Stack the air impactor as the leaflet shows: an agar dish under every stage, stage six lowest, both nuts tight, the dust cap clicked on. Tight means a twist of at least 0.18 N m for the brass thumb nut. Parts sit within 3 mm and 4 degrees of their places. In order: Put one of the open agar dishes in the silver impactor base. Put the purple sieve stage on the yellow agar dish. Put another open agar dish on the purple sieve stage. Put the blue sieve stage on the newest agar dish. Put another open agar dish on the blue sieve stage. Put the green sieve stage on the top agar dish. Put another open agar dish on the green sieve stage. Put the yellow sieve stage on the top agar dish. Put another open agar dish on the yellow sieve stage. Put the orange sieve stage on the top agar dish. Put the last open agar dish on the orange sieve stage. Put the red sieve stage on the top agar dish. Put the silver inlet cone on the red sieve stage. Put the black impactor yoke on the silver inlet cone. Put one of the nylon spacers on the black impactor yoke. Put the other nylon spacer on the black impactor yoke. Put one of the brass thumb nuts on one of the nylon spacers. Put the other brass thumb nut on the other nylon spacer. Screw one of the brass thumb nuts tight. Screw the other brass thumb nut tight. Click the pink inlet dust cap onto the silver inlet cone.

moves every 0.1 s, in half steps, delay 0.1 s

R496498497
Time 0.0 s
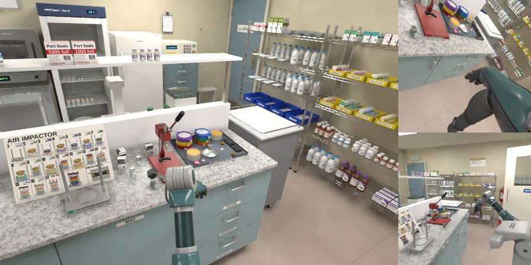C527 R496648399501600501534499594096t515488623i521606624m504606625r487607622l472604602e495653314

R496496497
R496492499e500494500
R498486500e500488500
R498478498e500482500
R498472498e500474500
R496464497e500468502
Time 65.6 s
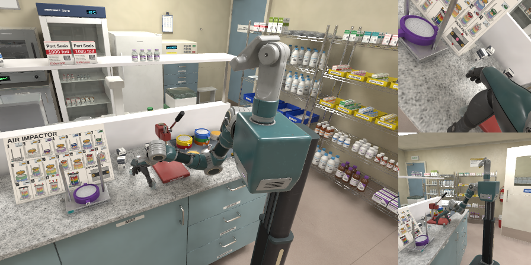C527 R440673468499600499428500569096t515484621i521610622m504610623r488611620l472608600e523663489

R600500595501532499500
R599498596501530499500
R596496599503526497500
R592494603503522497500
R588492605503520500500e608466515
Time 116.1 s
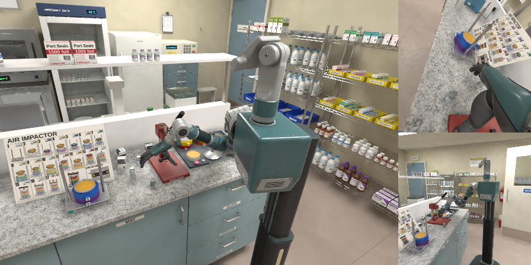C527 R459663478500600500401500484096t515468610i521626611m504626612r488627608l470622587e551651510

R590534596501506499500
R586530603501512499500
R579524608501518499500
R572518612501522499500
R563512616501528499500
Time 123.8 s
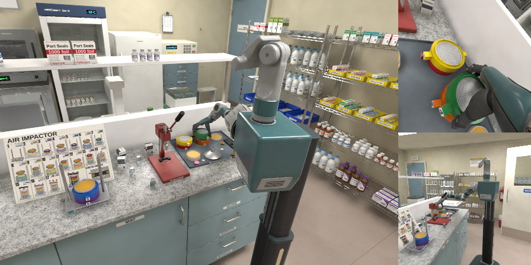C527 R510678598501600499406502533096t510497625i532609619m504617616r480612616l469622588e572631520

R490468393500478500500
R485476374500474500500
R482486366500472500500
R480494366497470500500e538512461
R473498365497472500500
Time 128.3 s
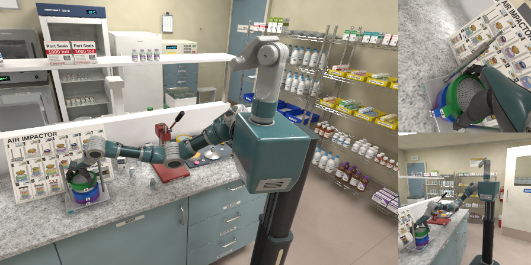C527 R377668447502600499407502536096t507496624i531609619m504617616r479613615l469622588e476641467

hold
R506496500
hold
hold
hold
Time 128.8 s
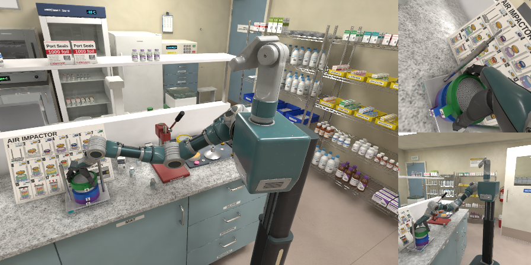C527 R378668448502600499407502536096t507496624i531609619m504617616r479613615l469622588e476641467

R503500497500502500500
R501502496501504499500
R503504494503504497500
R503506494503504497500
R501506496500504497500
R500506497
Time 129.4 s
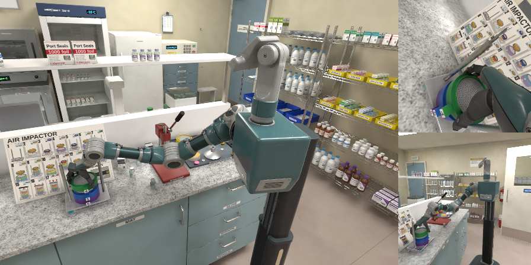C527 R378669447504600500408504539096t507496624i531609619m504617616r479613615l469622588e475640465

R501506499500502500500
R504504499
R504504499
R503506497
R503506497
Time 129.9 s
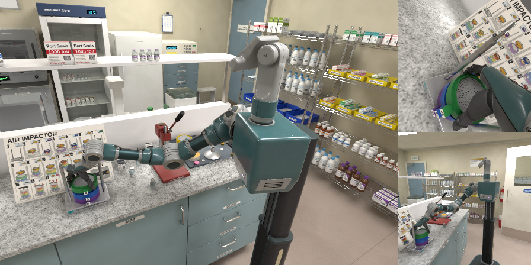C527 R377671447504600500409504540096t507496624i531609619m504617616r479613615l469622588e475640465

R504504499
R504506499
R503506500
hold
hold
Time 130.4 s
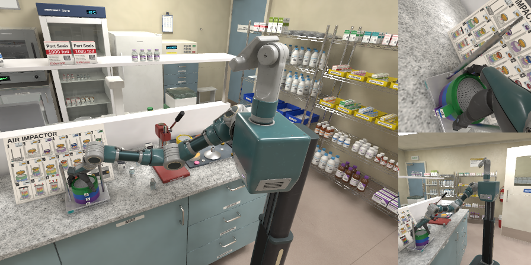C527 R377673447504600500409504540096t507496624i531609619m504617616r479613615l469622588e476641465

R503502497t501506501i499499500m500498500r500497501l501500500
Rt500501500i500499500m500499500r500499500l501500500
Rt500499500i500501500m500501500r500501499l500501499
Ri500502499m500502499r500502499l500502498
R504498499t500498499i500503498m500503498r500503498
Rt500498499i500503497m500503497r499503498l500502497
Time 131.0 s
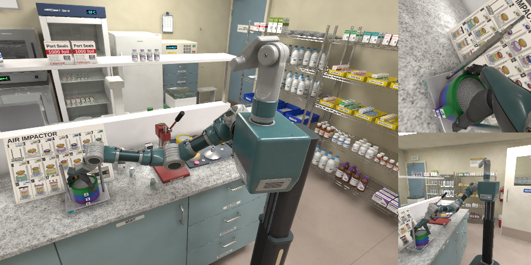C527 R378674447504600500409504540096t507494624i531610618m504619615r480615614l468623586e476641464

Rt502488495i498511494m500507495r501509494
Rt503481492i494514492m500508495r503509495l501501498
Rt504475486i494514493m500508497r505508496l501503496
Rt503480487i493509495m500505498r504507496
Rt503489491i495505497r504506496l500503497
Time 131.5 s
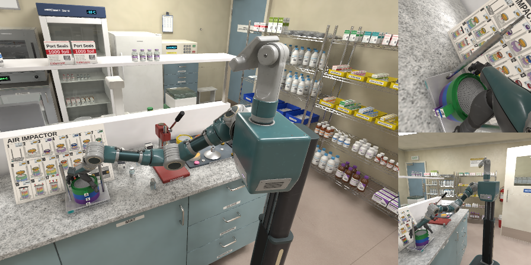C527 R377674447504600500409504540096t511471614i526626610m503629609r484625608l469623586e476641464

Rt503496496
R500494500t503505504i498495504m501495504r502495504l502495506
R496484501t502512509i499489509m501490509r501488510l503491510
R492470503t501512509i499488509m500488509l503491510
R492458500t500509506i500488509m500488509r500488508l501489509
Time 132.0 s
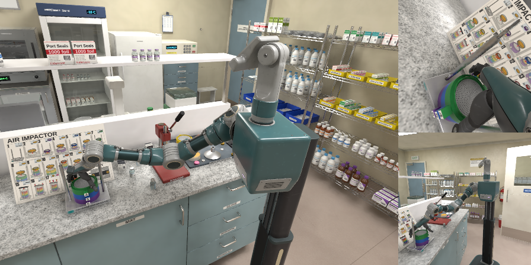C527 R377672447505600500409504540096t515472614i521622614m504623615r487622612l471618591e475640464

R501452487i500490507m500489507r500495504l500495504
R522460460t500503501i500495503m500496503r500495503l500496504
R541472432t500503501i500496502m500496502r500496502l500497502
R557482407t500505503m500498501
R568490404500496500500t500501501i500495502m500496502r500498501
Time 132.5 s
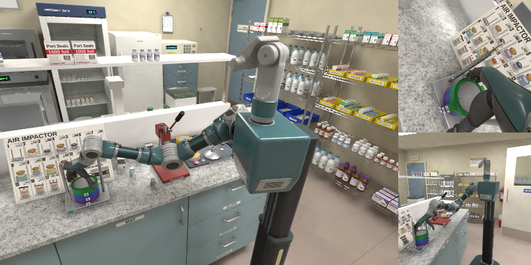C527 R383662435504600500409504540096t515482619i521611622m504611622r487611619l472608599e475641459

R577492424501492501500t500493496i500499500m500500501r500500501
R586496463500484500500t500501501e537538519
R595496514500476500500e549542562
R598498559500470500500t502506503i500501500r500499500
R596500588499466499500t500503501
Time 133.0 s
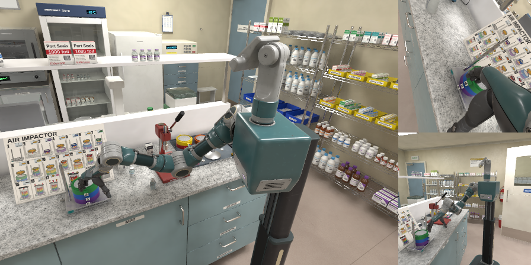C527 R405661430502600501403502525096t515483621i521610622m504611624r487611620l472608599e487652468

R592502601499466499500m500499500
R589508603500468500500
R589514600500470500500
R591520599499472499500
R593524596499476499500
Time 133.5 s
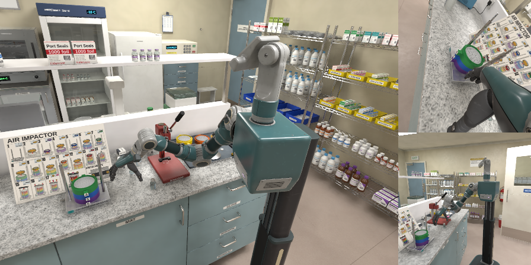C527 R429664457502600501400502496096t515484621i521610622m504610624r487611620l472608599e513655498

R593528593500480500500
R595528592500484500500
R596526591500488500500e645468546
R597522589500496500500e649474522
R600518589500504500500e646476499
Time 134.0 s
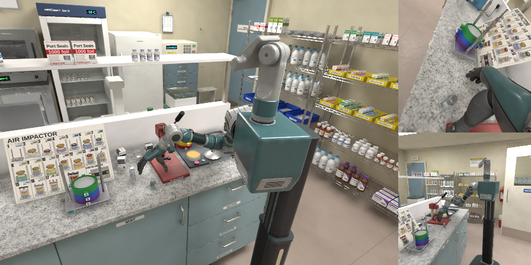C527 R451671479501600501402501482096t515484621i521610622m504610624r487611620l472608599e543649513

R602512588500510500500
R602506588500518500500
R599502591500524500500
R593500596501532499500
R582496605501540499500
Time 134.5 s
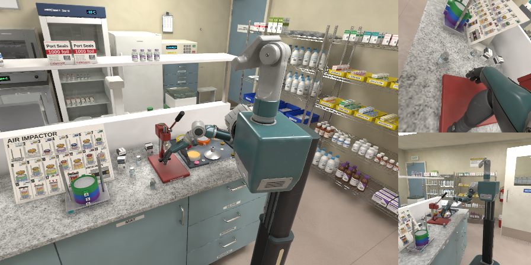C527 R478673503500600500400500497096t515484621i521610622m504610624r487611620l472608599e580643507

R567494612501546499500
R553492618500554500500
R537492620501558499500
R524498616501558499500
R514508603501554499500
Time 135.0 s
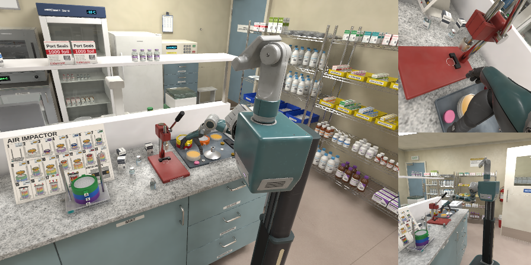C527 R494671537500600500412500547096t515484621i521610622m504610624r487611620l472608599e591641498

R510522582501546499500
R506536554501532499500
R502540530501518499500
R499532510
R499520501
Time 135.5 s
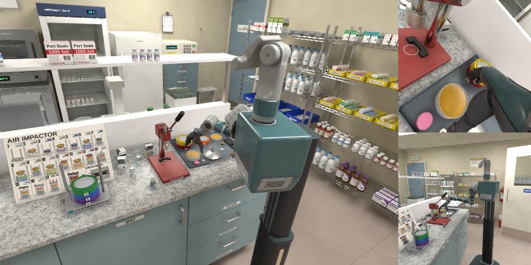C527 R496679551500600500426500567096t515484621i521610622m504610624r487611620l472608599e587646497

R497508497501502501500
R497502497
hold
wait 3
R497500497
R496500496
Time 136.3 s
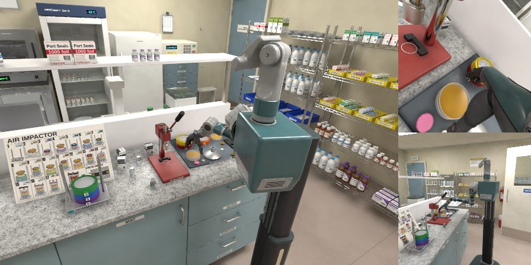C527 R496680551499600500427500568096t515484621i521610622m504610624r487611620l472608599e587647496

hold
hold
R499500499
Rt500501501i500499501m500498501r500499501l500498502
R499506496t500506503i500494503m500493502r500494502l500494505
R499514496t500512503i500488503m500488501r500488502l501490506
